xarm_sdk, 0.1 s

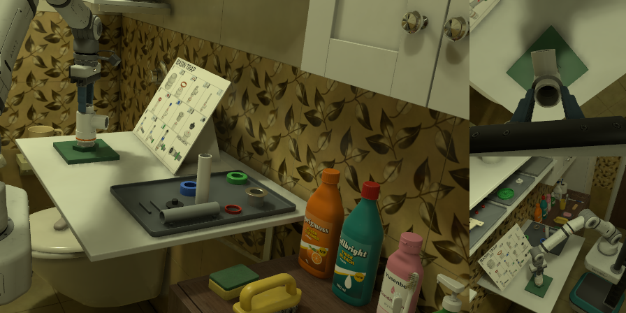R 338 563 145, -1 0 -100, -48 -88 0, 40. Base. Camera 159 -966 525, 38 87 -31, 93 -37 9
arm.set_servo_cartesian([337.8, 563.2, 145.4, 179.9, 0.4, -28.5])
arm.set_gripper_position(309)
base.move(0.0, 0.0, 0.0)

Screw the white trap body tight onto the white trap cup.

arm.set_servo_cartesian([337.7, 562.2, 145.2, 179.8, -0.3, -51.5])
arm.set_gripper_position(224)
base.move(0.1, 0.0, 0.0)
